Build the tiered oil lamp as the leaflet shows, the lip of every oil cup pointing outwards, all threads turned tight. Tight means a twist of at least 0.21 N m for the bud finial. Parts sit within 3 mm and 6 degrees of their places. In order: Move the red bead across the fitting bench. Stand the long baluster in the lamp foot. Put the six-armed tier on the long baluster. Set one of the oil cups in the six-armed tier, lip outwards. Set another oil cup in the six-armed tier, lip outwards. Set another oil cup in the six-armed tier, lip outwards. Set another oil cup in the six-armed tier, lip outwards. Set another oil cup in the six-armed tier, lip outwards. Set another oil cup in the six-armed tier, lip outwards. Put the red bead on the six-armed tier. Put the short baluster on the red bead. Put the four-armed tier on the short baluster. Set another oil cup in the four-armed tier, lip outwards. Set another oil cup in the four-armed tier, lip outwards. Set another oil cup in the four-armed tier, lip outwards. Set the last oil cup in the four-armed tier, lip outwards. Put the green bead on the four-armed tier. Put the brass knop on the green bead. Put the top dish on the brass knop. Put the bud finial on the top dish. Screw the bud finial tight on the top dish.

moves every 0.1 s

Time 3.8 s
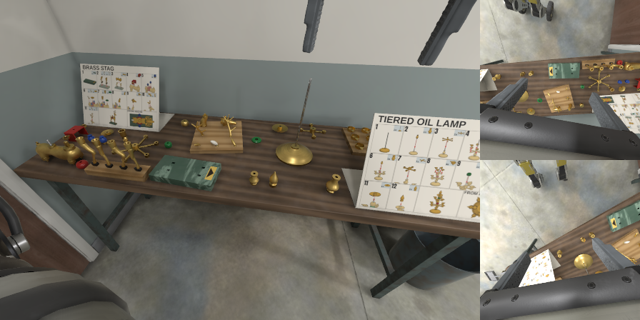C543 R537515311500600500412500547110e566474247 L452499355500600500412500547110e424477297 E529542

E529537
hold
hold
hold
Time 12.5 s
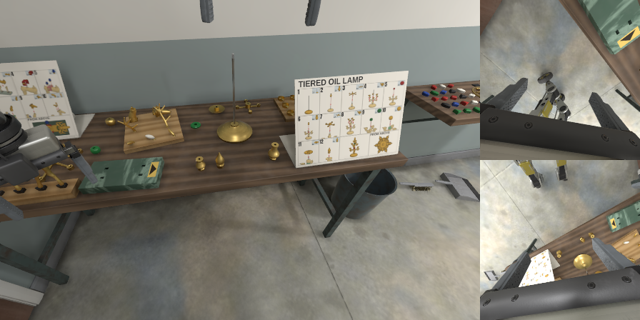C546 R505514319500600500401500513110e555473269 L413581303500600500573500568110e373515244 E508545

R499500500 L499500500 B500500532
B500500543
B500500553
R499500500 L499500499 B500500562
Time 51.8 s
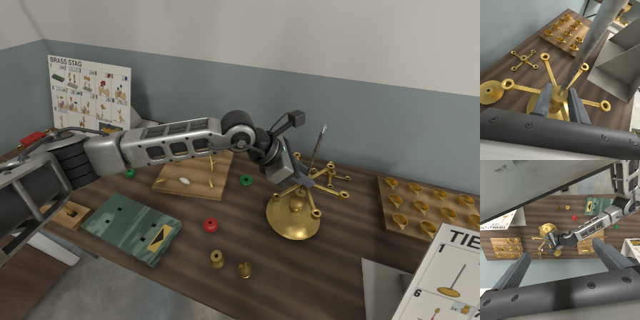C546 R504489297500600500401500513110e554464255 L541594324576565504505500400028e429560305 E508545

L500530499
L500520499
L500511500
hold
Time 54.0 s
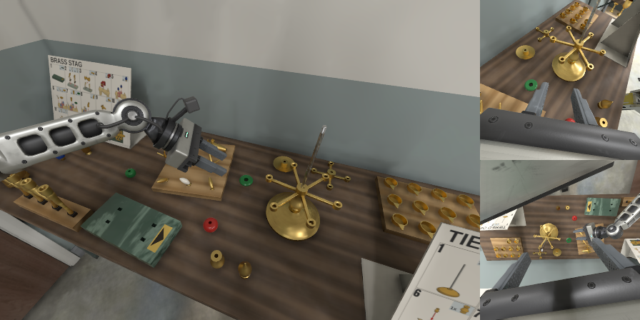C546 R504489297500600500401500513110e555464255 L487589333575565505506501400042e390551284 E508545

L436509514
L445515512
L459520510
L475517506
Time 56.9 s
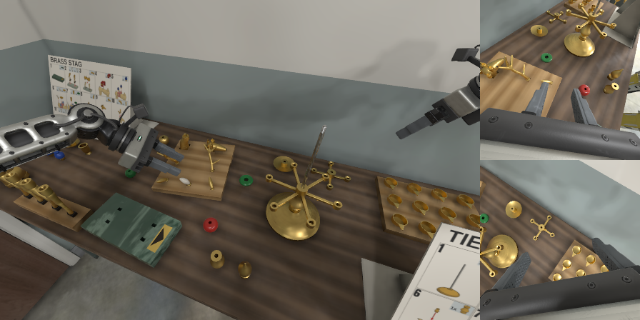C546 R612578348483591537592501540110e623529256 L460597338575566504506500400042e383550274 E508545

R553538474497527499500e510515473
R543530476498522498500e508511477
R532522480499516499500e506507481
R522514485500511499500e504504488
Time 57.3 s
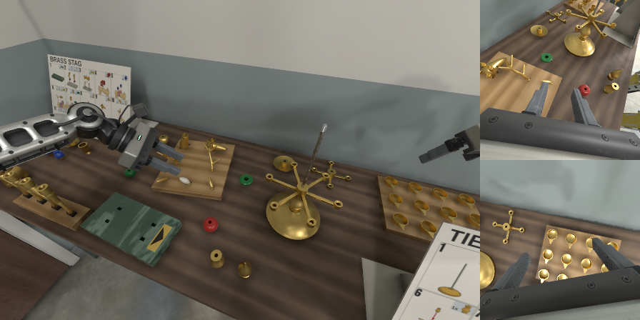C546 R631591338497593538600501506110e627534246 L460596338575566504506500400042e383550274 E508545

R511507492500506499500e502502494
R503503497e501500498
Re500500501
hold
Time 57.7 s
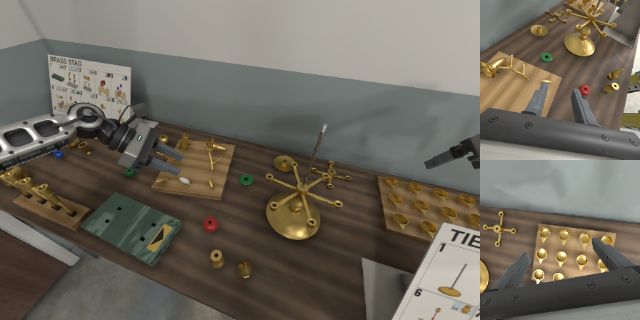C546 R634593336500593538600500501110e628534244 L460596338575566504506500400042e383550274 E508545

hold
R501510503500508500460
R502521507500517500460
R503531509500524500460
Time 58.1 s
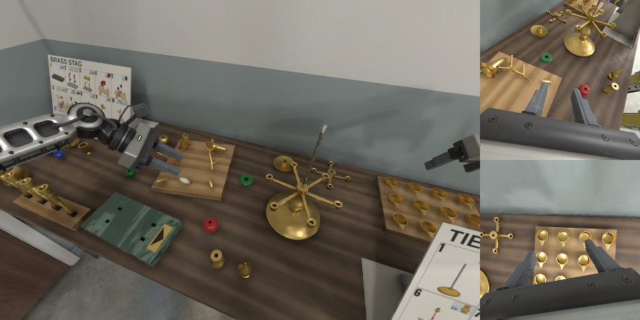C546 R635598337504593537599500489071e627535246 L460596338575566505506500400042e383550274 E508545

R504534510500528500485
R503535510500528500500
R503533510500527500500
R503528507500523500500
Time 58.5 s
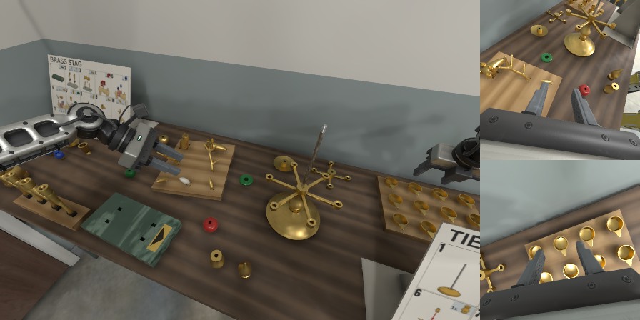C546 R636613342519593532586500450056e623540255 L460596338575566504506500400042e383550274 E508545

R502520505500517500500
R501510503500509500500
R500503501
hold
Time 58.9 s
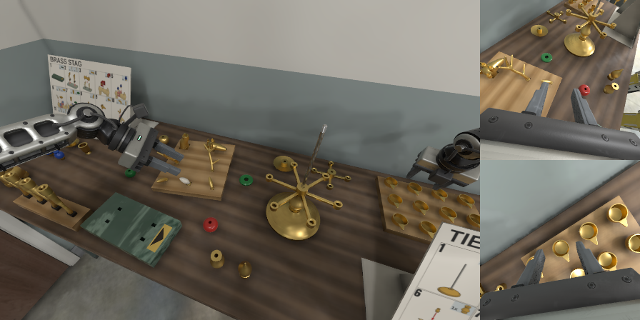C546 R637618343524593529577500436056e620543259 L460596338575566504506500400042e383550274 E508545

hold
R500510501
R500520501500499500500
R500522501
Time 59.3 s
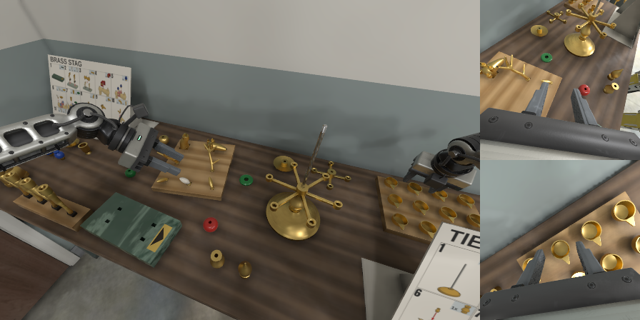C546 R637624343523593529578500437056e619545260 L460596338575566504506500400042e383550274 E508545

R501517501
R500509500
hold
R500500500
hold
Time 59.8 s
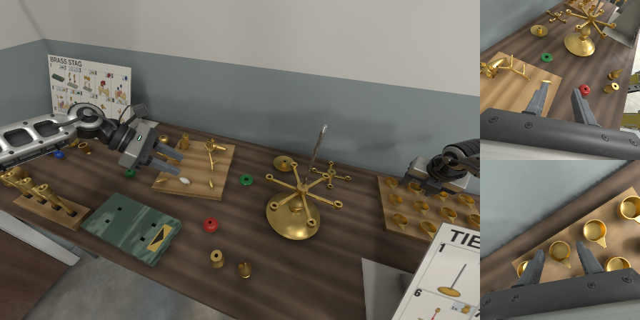C546 R637627344523593529578500437056e618547262 L460596338575566504506500400042e383550274 E508545

R500500500500500500460
R500500500500500500460
R500500500500500500460
R500500500500500500490
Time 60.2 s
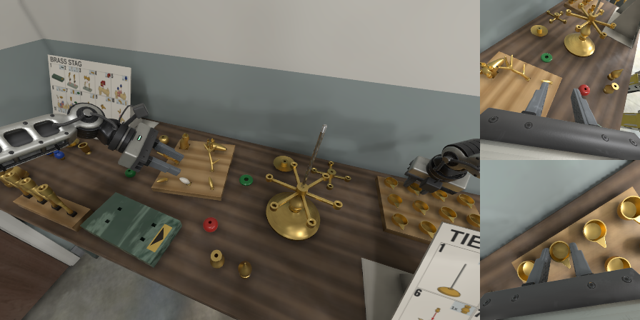C546 R637627344523593529578500437035e618547262 L460596338575566504506500400042e383550274 E508545

R500497500500500500490
R500484500500500500490
R498470499500498500500
R489462495500493500500
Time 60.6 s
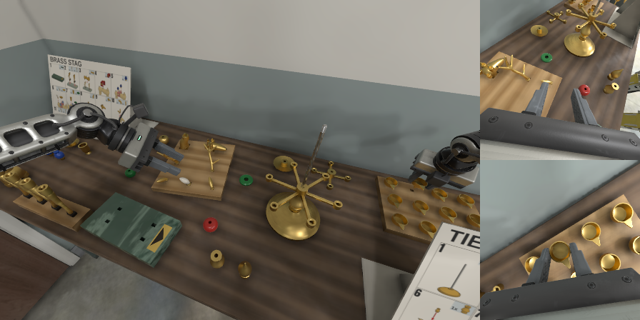C546 R636618343523593529579500439035e620544260 L460596338575566504506500400042e383550274 E508545

R479461491500487500500
R467459487500479500500
R458458483500473500500
R453458480500470500500
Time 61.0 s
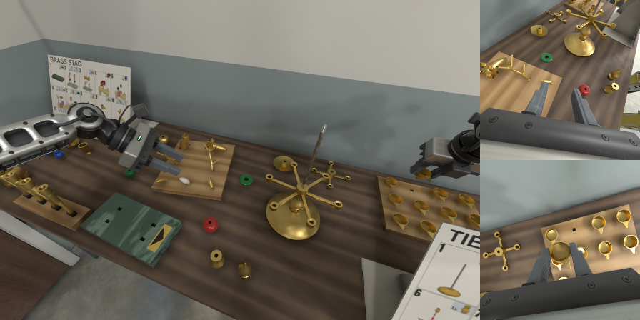C546 R621600337512592536595500469035e626537249 L460596338575566504506500400042e383550274 E508545

R450461478499469501500
R447469477499466501500
R443479475499464500500e504492486
R441488474500463500500e502494491
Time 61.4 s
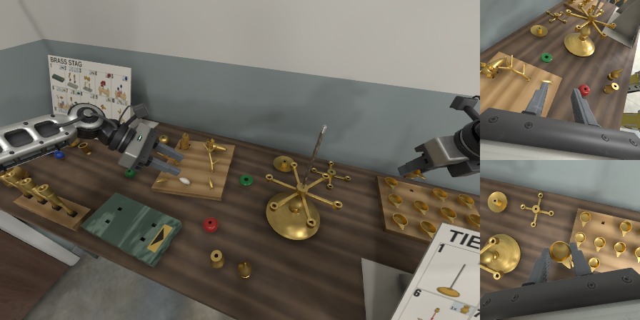C546 R598589326494593537598499519035e629534240 L460597338575566504506500400042e383550274 E508545

R441497473499463501500
R442505473499463501500
R444511474500464501500
R453512478500470501500
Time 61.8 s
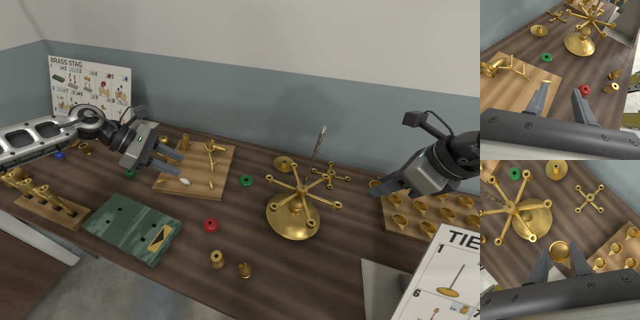C546 R574591315476593528575500566035e629534240 L460597338575566504506500400042e383550274 E508545

R465510483499478500500
R481506491499488500500
R494502497
hold
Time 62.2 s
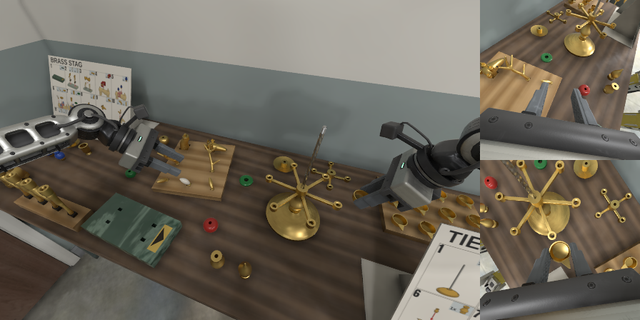C546 R567593311472593523564500577035e628535243 L460597338575566504506500400042e383550274 E508545

hold
hold
hold
R488503503
R477507506e494501521
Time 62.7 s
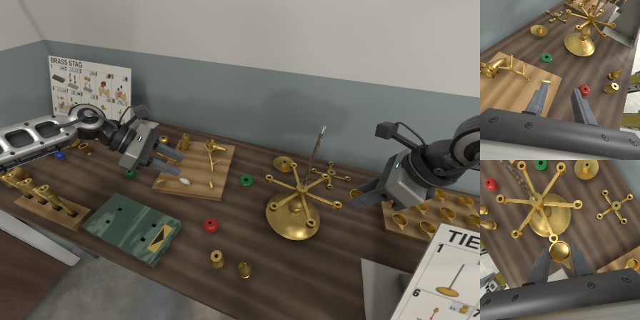C546 R563594312471593523564500577035e627536245 L460597338575566505506500400042e383550274 E508545

R478509506500499500500
R486508504
R494510501
R499511501
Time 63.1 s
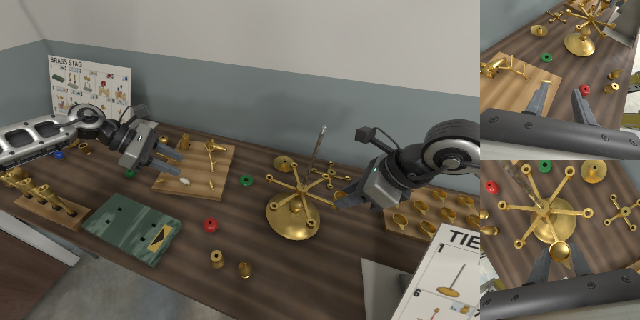C546 R558598313471593523563500577035e625536251 L460597338575566505506500400042e383550274 E508545

R502508506
R505504511
R504502509
hold
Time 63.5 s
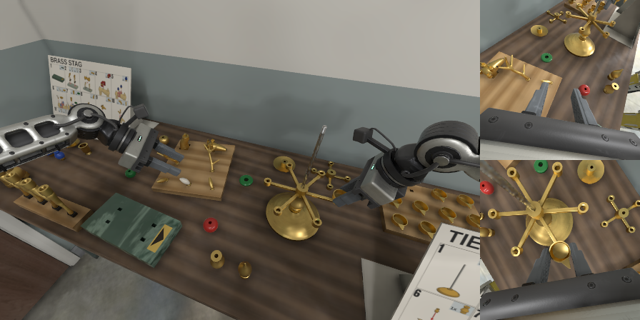C546 R559600317471593523563500577035e624538252 L460597338575566504506500400042e383550274 E508545

hold
hold
R500500500500500500521
hold
hold
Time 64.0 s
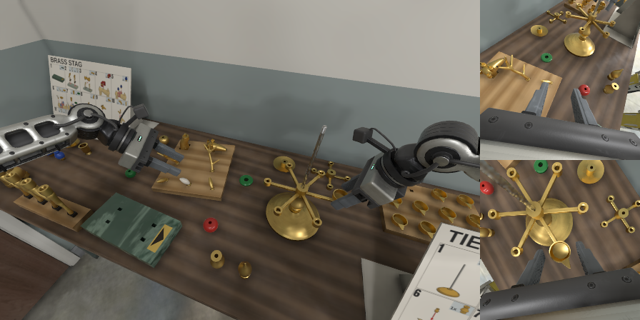C546 R559600317471593523563500577056e624538252 L460597338575566504506500400042e383550274 E508545

hold
R503492498
R509478495500502500500
R519472496499509499500
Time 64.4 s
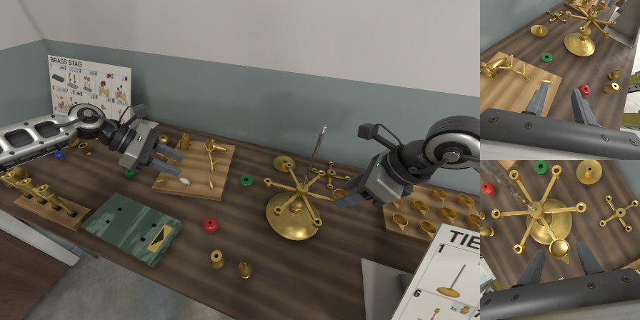C546 R561596316472593524564500577056e626536250 L460597338575566504506500400042e383550274 E508545

R531477501497519497500
R539484506495528496500
R543488508495532497500
R544492508494534497500
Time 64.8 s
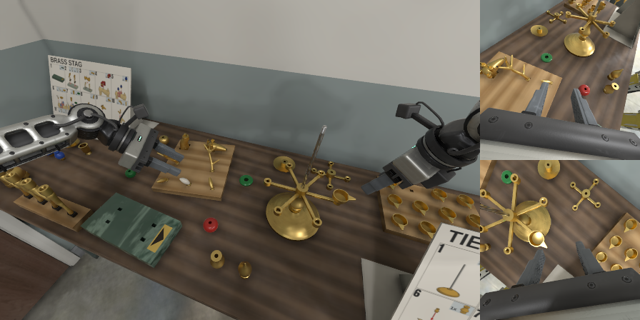C546 R577588317485595526588500548056e627533245 L460597338575566504506500400042e383550274 E508545

R544496508493534497500e501494500
R543502508493534498500e500496502
R543510507494534499500e500500503
R542517506494534500500e499503504
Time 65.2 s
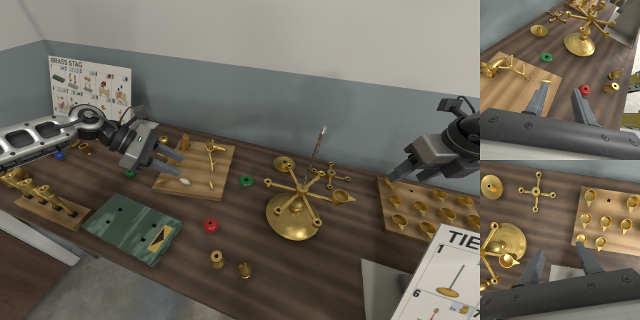C546 R596589321500598520600500497056e627532245 L460597338575566504506500400042e383550274 E508545

R542523506493534501500e497505509
R542530507493534502500e496507512
R541536507494534502500e495508514
R540540506495534503500
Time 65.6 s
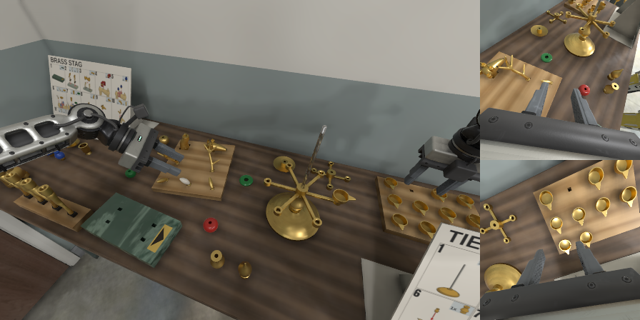C546 R614601324505600508585500448056e626535250 L460597338575566505506500400042e383550274 E508545

R539542506495533504500
R534539506496529504500
R527531506498523503500
R517520504499515502500
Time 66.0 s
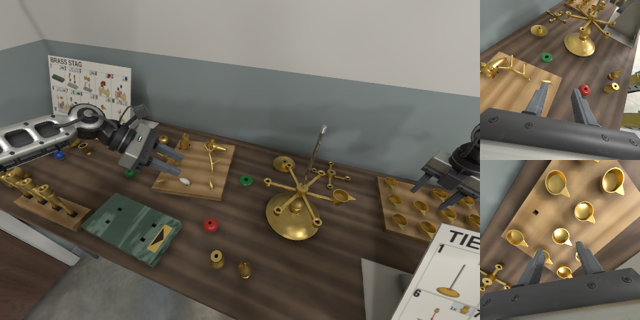C546 R629617326501600500555500416056e622541258 L460597338575566505506500400042e383550274 E508545

R507509502500507500500
hold
hold
hold
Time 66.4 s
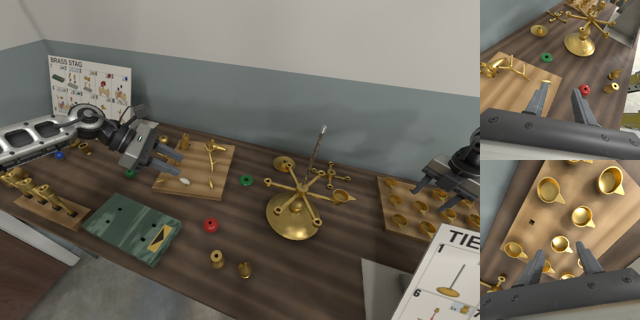C546 R631620327500600500549500413056e621542259 L460597338575566505506500400042e383550274 E508545

R501509500500496500500
R501519500500493500500
R500522500500494501500
R500517500
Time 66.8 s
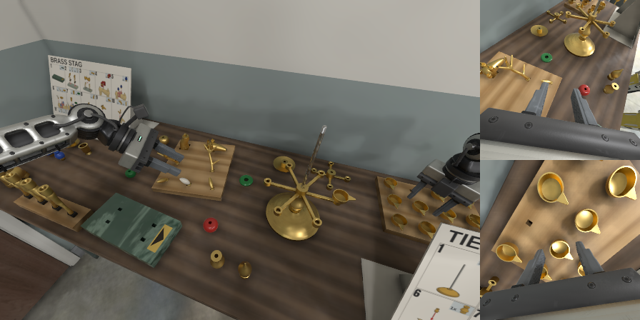C546 R631626327500600500555500417056e619545260 L460597338575566504506500400042e383550274 E508545

R500509500500499500500
hold
hold
hold
R500500500500500500460
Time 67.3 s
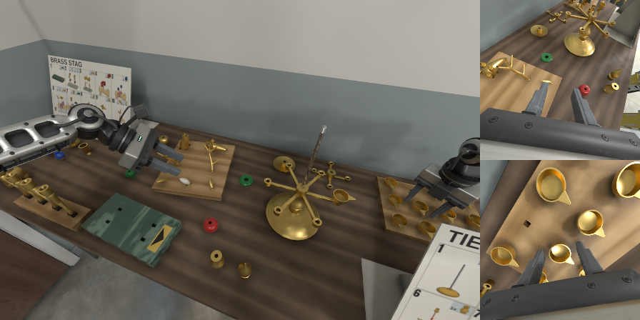C546 R631628327500600500556500417056e619547261 L460597338575566504506500400042e383550274 E508545

R500500500500500500460
R500500500500500500460
R500500500500500500490
R500492500500500500490
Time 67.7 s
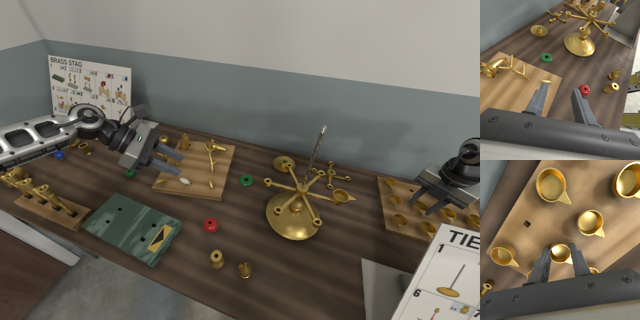C546 R631628327500600500556500417033e619547261 L460597338575566504506500400042e383550274 E508545

R499476500500499500490
R494466500500494500500
R484466500500484500500
R473470500500474500500
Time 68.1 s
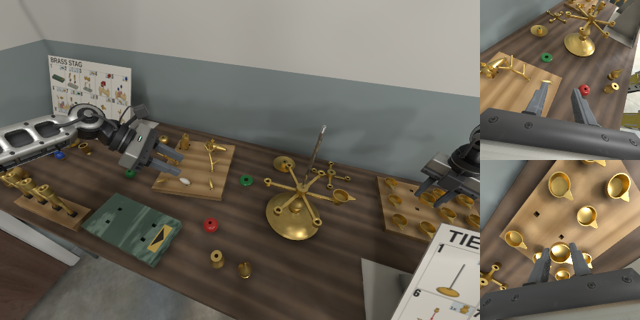C546 R628616327500600500565500424033e621541258 L460597338575566504506500400042e383550274 E508545

R466473501500467500500
R462475501500464500500
R461475501500463500500
R461475501499463500500
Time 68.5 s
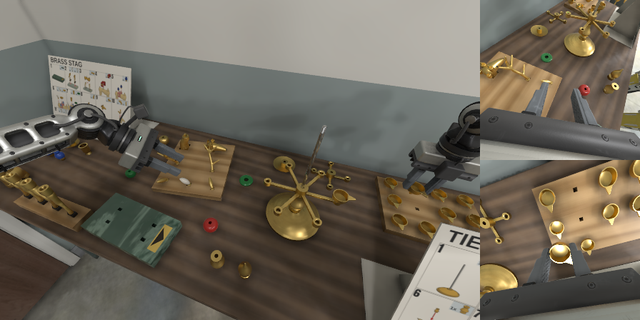C546 R612605327501600501595500468033e623537256 L460597338575566504506500400042e383550274 E508545

R462475501499462500500e497490507
R462476501500462501500e496488510
R462476500500463501500
R461475500500463500500
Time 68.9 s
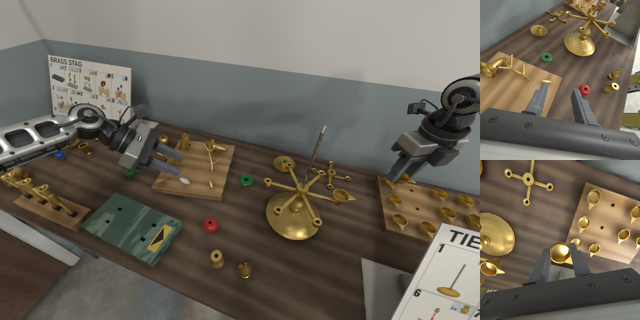C546 R595594327500600500597500524033e621532260 L460597338575566504506500400042e383550274 E508545

R461475501499463500500
R462478502499463500500
R463480504500463500500
R464486506500463500500
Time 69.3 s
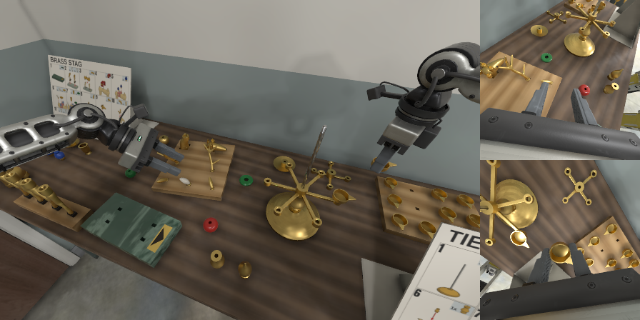C546 R579584328500600500569500573033e617529267 L460597338575566504506500400042e383550274 E508545

R465493510500463500500
R467504516500463500500
R470516522500463500500
R476525524500468500500
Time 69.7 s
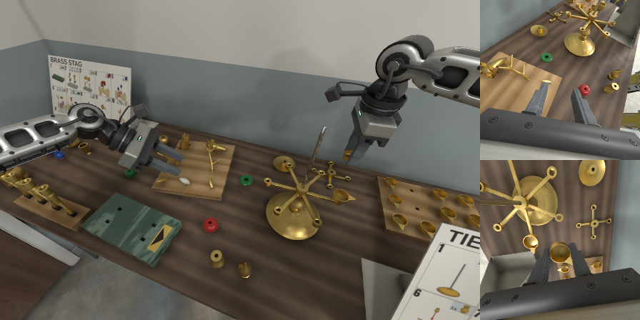C546 R564585335501600500519500598033e608530277 L460597338575566505506500400042e383550274 E508545

R483528523500476500500
R491521517500485501500
R497510508501493500500
hold
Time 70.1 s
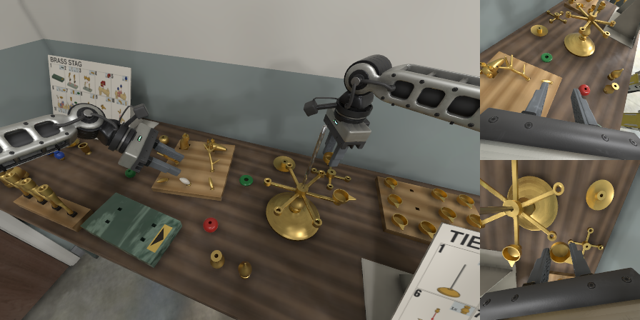C546 R559594342500600500494500600033e601534283 L460597338575566504506500400042e383550274 E508545

hold
hold
hold
R494504494
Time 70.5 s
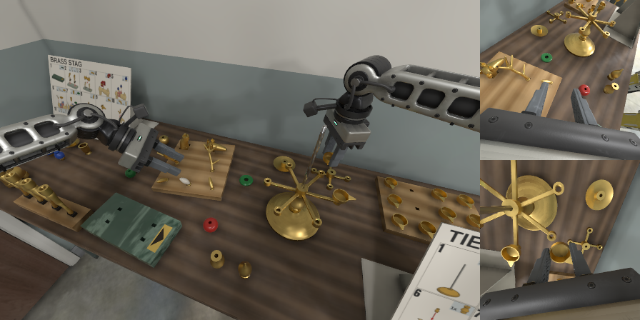C546 R559594341501600500494500600033e601534283 L460597338575566504506500400042e383550274 E508545

R488509488
R490511490499499500500
R496510496e499501501
R499510499
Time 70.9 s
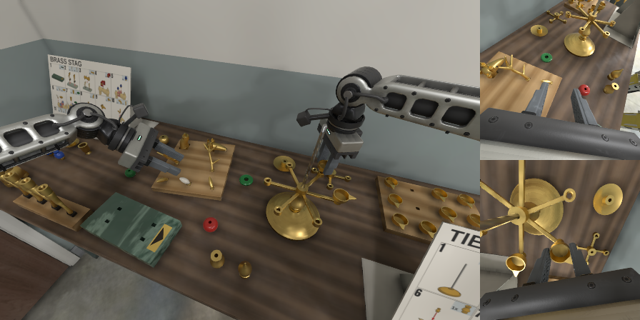C546 R556598338501600500493500600033e601535283 L460596338575566504506500400042e383550274 E508545

R499509500
R500506500
hold
hold
hold
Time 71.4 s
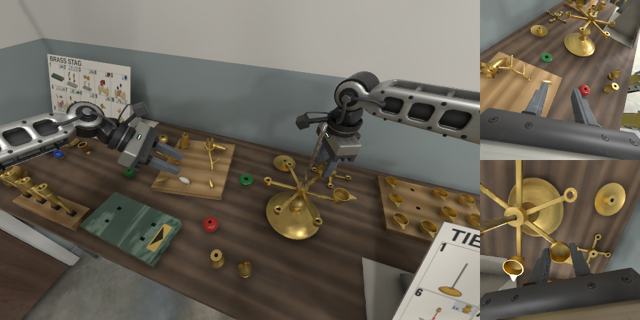C546 R555600338501600500493500600033e601536283 L460596338575566505506500400042e383550274 E508545

R500500500501500500523
hold
R500500500500500500500
hold
